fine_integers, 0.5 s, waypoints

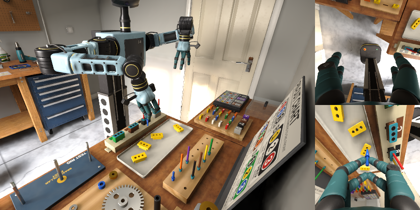R 432 -341 137, 15 27 -95, -89 46 -1, 2, tips 19 -9 131, 19 9 131, -19 5 125, -19 -5 125. L 407 68 262, 0 0 -100, 0 -100 0, 112, tips 19 66 131, 19 -66 131, -19 -66 131, -19 66 131. Base. Camera 738 -850 482, -42 78 -46, 88 48 2
43245,-34060,13731,-14925,24398,2270,171,1864,-930,13135,1857,861,13133,-1857,526,12536,-1857,-498,12496,40738,6799,26160,-31396,7,43,11170,1855,6611,13104,1857,-6612,13102,-1857,-6612,13102,-1857,6614,13101,0,0,0

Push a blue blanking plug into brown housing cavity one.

34915,-32128,12192,-18437,22247,2967,0,1864,-175,12851,1857,-354,12565,-1857,-1165,11461,-1857,1220,11348,40710,6820,26169,-31393,7,18,11170,1855,6611,13104,1857,-6612,13102,-1857,-6612,13102,-1857,6615,13101,3,-1,-1
